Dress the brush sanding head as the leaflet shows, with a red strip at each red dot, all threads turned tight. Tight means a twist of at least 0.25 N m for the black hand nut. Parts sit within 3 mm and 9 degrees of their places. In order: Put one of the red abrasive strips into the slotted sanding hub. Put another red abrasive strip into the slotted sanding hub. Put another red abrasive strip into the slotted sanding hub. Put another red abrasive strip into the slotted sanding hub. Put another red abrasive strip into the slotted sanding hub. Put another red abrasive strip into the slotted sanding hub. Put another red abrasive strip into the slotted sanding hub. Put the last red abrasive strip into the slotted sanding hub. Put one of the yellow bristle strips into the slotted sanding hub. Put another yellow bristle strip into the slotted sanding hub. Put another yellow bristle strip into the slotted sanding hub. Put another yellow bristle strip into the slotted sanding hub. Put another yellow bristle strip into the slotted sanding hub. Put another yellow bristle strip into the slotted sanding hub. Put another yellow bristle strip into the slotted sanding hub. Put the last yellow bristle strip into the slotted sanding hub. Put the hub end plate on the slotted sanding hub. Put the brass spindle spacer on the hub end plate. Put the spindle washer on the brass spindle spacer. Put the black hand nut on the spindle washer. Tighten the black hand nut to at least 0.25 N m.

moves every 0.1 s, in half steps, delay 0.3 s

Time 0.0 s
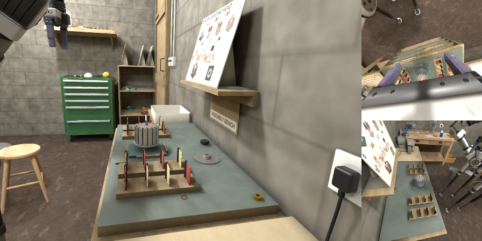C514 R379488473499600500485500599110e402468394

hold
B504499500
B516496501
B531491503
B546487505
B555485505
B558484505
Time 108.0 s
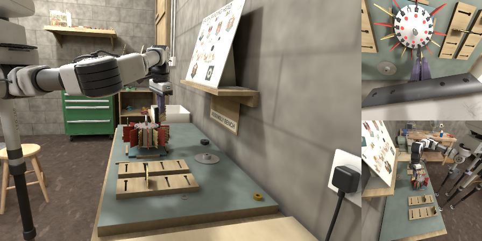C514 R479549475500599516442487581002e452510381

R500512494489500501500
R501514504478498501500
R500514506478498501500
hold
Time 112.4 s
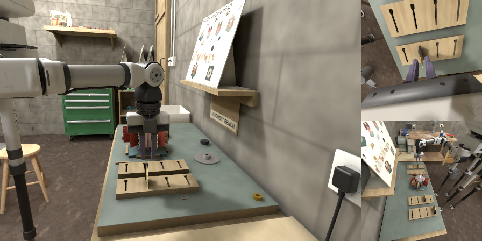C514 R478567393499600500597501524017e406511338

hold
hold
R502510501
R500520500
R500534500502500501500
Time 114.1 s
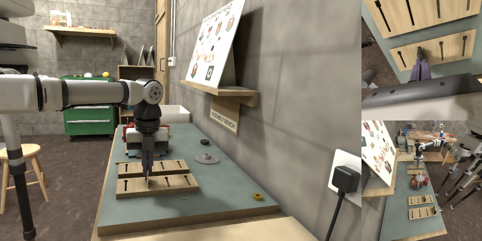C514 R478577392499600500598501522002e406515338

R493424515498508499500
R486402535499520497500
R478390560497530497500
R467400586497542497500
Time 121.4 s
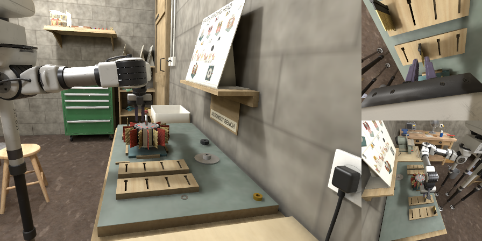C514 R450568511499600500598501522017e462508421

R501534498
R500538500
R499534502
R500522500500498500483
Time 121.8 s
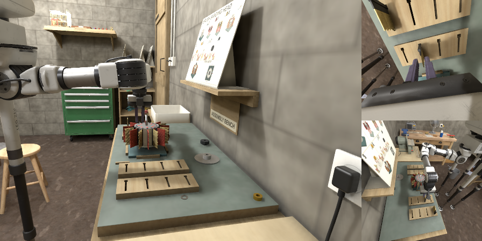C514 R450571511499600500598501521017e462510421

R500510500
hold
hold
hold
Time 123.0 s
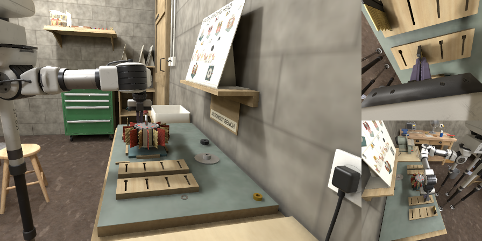C514 R450573511499600500598501521002e462509420

R503402434495590496500
R503428423492606497500
R501460414490614499500
R501482414488616498500
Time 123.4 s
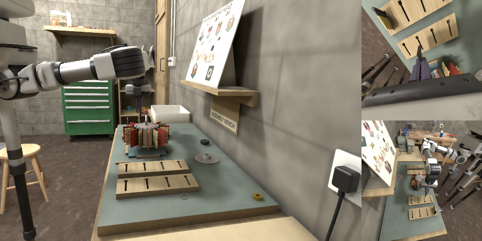C514 R450551503502600498599498486002e459495412

R499498415489614501500e473466434
R500500418491612503500e479490432
R499502426492604506500e484512434
R498502436492590506500e482508441
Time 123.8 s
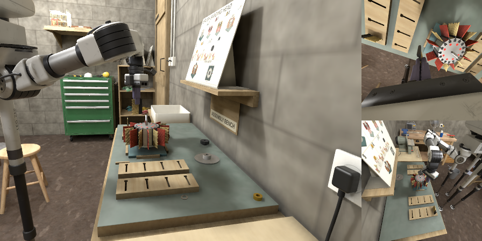C514 R450544487499600491560493420002e453485399

R496510454494566504500e483502456
R499516470497542503500
R498518487497520501500
R501512496
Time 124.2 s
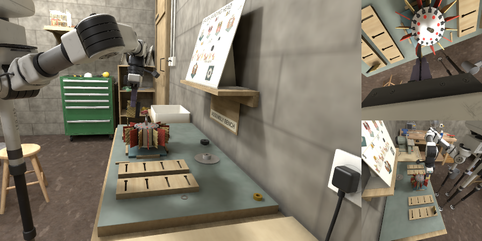C514 R450544472489599490497489401002e449486387

hold
hold
R500500500
hold
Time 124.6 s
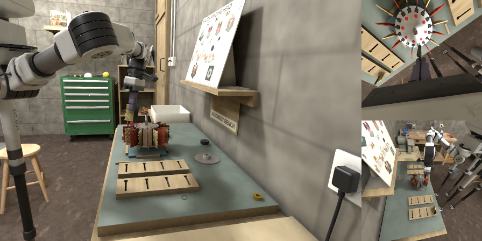C514 R450547470487599490484488402002e449486386

hold
R498508499
R498516499
R498516499
R499512502500498500500
R506508506
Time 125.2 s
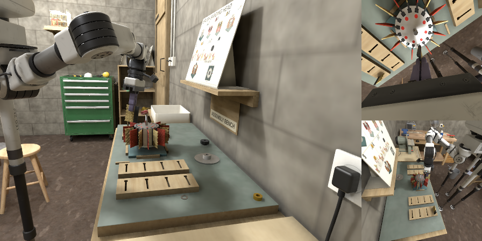C514 R449549470487599490484488402002e449487385

R511510512503500499500
R506514506509500492500
R494512498513500485500
R494508498513498485500
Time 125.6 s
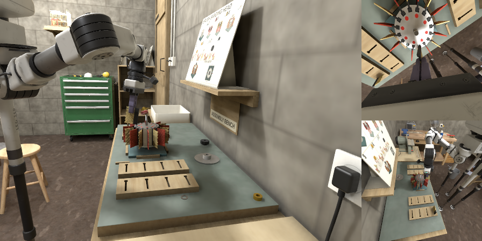C514 R450550471487599489484487402002e450487387

hold
hold
R501500503
hold
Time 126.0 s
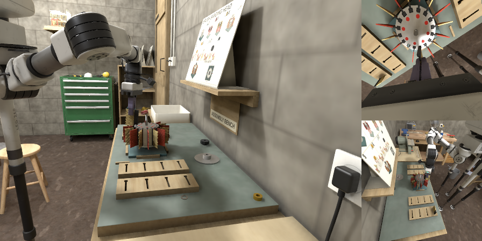C514 R449552470494600495484494402002e448487383

R500506500505500497500
R496514499509500491500
R493526496511500491500
R494536498
R498546499
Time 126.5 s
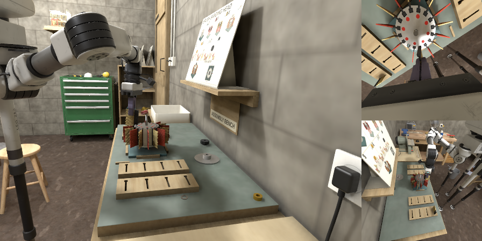C514 R449552470495600496484495401002e447488381

R497552501
R497548501
R497538501
R497526501
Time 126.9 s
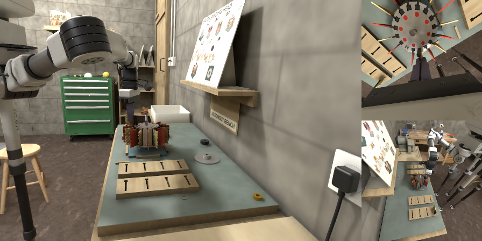C514 R449560469499600500483500401002e447491379

R497516501
R498508499500500500515
hold
hold
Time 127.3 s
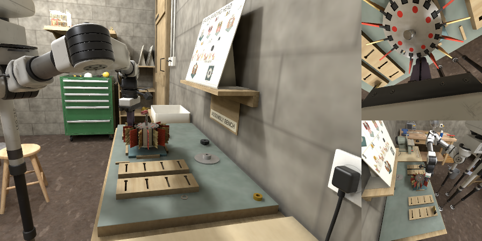C514 R449567469499600500483500401002e448494380

hold
hold
hold
R500494500
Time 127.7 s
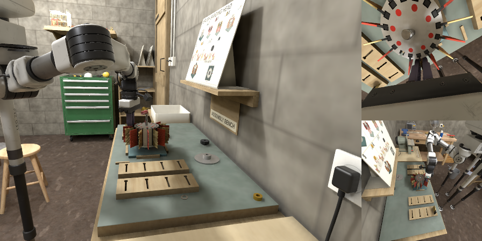C514 R448568469500600500483500401017e448494380

R500482500
R499468502500498500500
R501454504500494500500
R496456518500484500500
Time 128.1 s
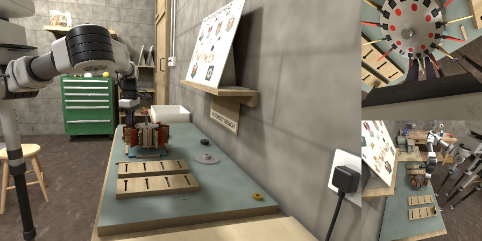C514 R448566469499600500483500401017e448493380

R489470539500468500500
R478488565500446500500
R472496590500424500500e543522592
R466500607500408500500
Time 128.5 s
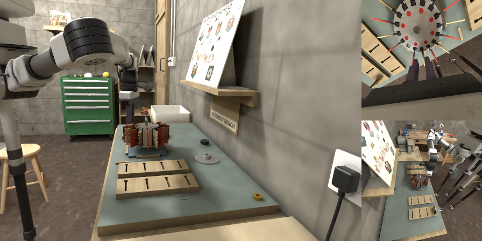C514 R447558473500600500495500400017e449490383

R465500619500400500500
R464500621500398500500
R461500622502396501500
R462504620503396499500
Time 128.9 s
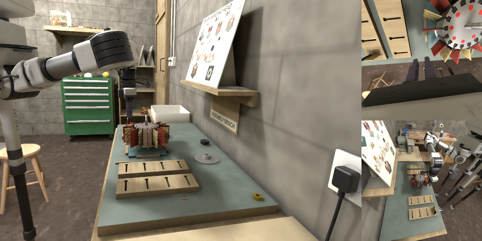C514 R442558493499600499552500414017e457494404

R462508620503396499500
R465520613502402501500
R469540599500414500500
R477548575500434500500
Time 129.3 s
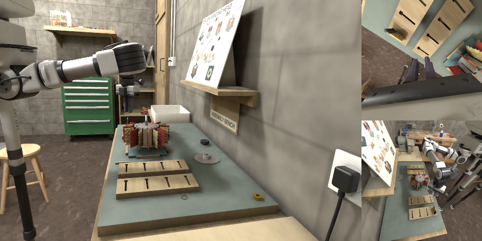C514 R434558517499600500595501470017e460499430

R485542550503456499500
R493528527503476499500
hold
hold
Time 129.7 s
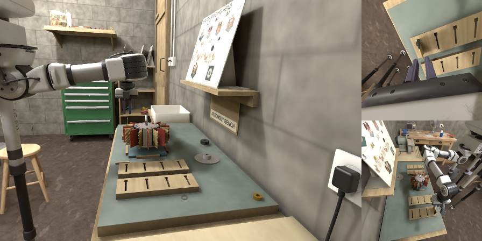C514 R429566534499600499598501518017e457505447

hold
R501510496502502501500
R502522494
R504534495499502502500
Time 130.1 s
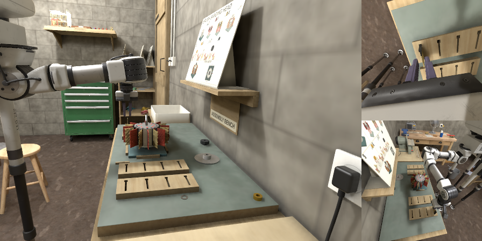C514 R429568535499600500597501523017e457506449

R503538499
R500532500
R498522499500500500483
hold
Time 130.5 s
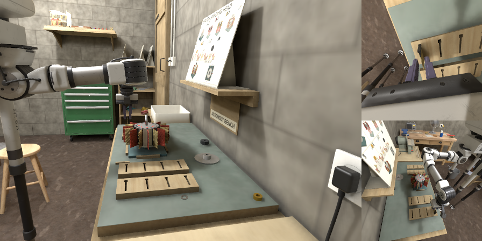C514 R429574534499600500598501521017e458509448

R500504500
hold
hold
hold
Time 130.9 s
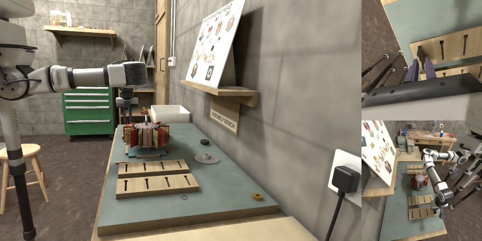C514 R429577534499600500598501521017e458510448

R500498500
R500486500e501500496
R501470498500502500500
R504440493501508498500
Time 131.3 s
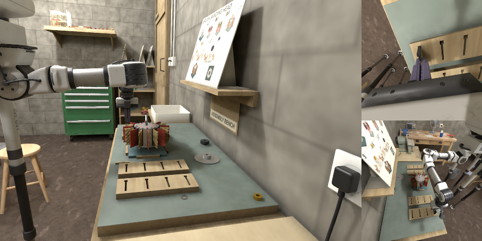C514 R429577534499600500598501521002e458510448

R508412488501520498500
R518390470499544497500
R526386454496568499500
R536402436494590498500
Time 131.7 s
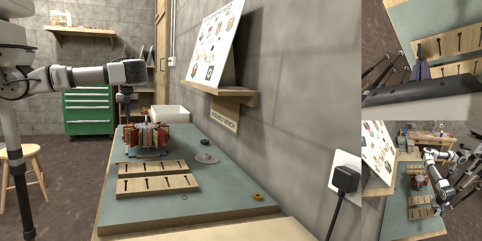C514 R430566533500600500599500515002e458505446

R539428427494604498500
R543460422492612497500
R542484419492614499500
R542496419492614499500
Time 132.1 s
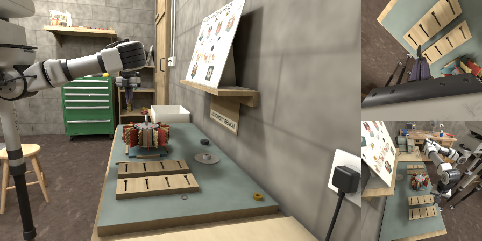C514 R436546521501600498591499459002e457492435

R541500421491614501500e496482423
R540500423492616504500e503510423
R539502422494616504500e500514418
R539502422494614506500e489496414
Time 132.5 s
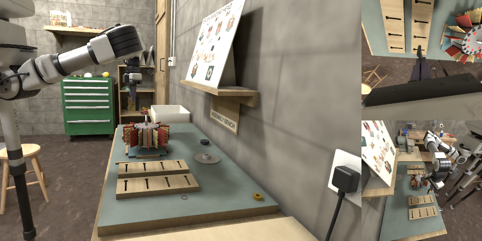C514 R444544505497600493535494406002e456485419

R537498426496612507500e485498413
R535498434497604508500e485514417
R532504443498590506500e485514425
R524512460499564504500
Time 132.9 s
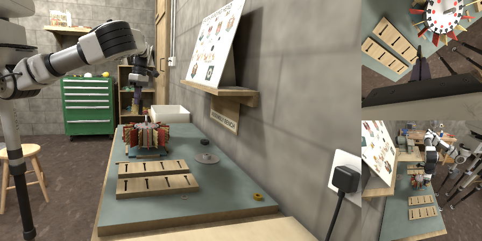C514 R452544490488599495458490410002e454486402

R513516475499540502500
R506516489499518502500
R504510495
R503506499
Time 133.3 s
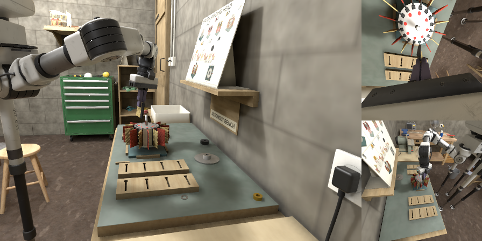C514 R456546481483599501421488440002e452488390

R500502500
hold
hold
hold
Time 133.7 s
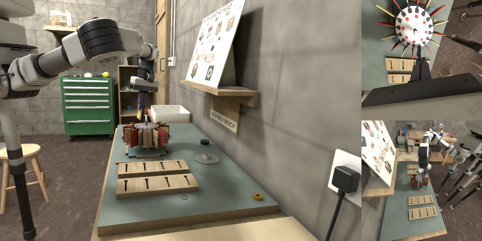C514 R457547480483599501419487442002e451488390

R498506499
R497512501
R497516501
R500512500
R509508499
R515510499498500499500
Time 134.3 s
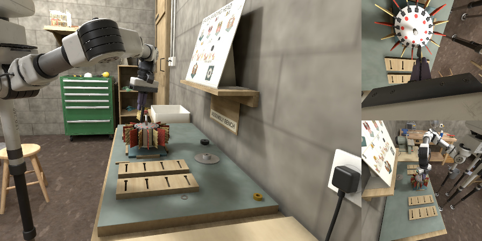C514 R457549480483599501420487442002e452489390

R509514499497500489500
R493512502498498480500
R494510500500498481500
hold
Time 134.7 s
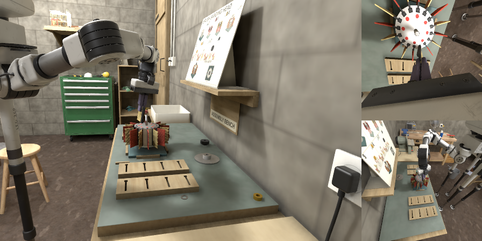C514 R458550480482598500419486442002e452489391

R502502501501500498500
R502500501
hold
R500504500500500494500
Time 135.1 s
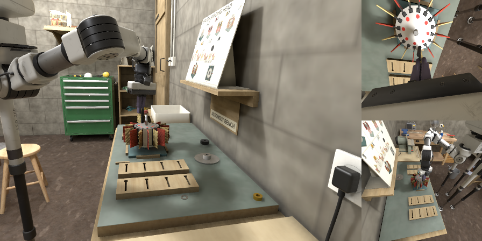C514 R457552480492600500419493442002e451487390

R496512501500500487500
R493526502500500487500
R494538500
R497546501
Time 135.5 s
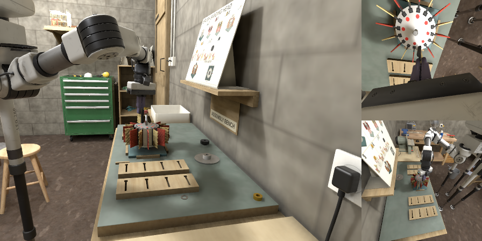C514 R456553480496600499418496442002e451486391

R497550501
R497546501
R497538501
R497526501
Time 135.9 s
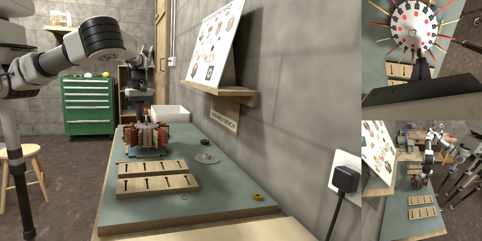C514 R456561480499600499418498442002e452488391

R497516501
R499508502500498500515
hold
R499502502502500501500
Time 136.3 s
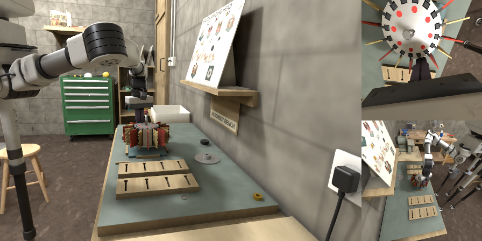C514 R456567480499600499418499442002e453491392

hold
hold
hold
hold
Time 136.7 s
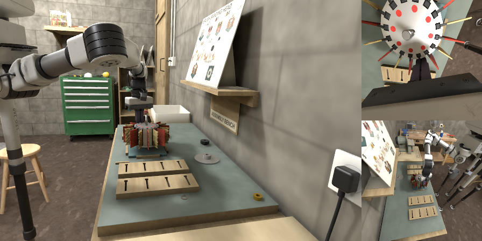C514 R456567480499600499419499442005e453491392

R501498498
R501492498
R500482500
R503460499498498499500e495488496
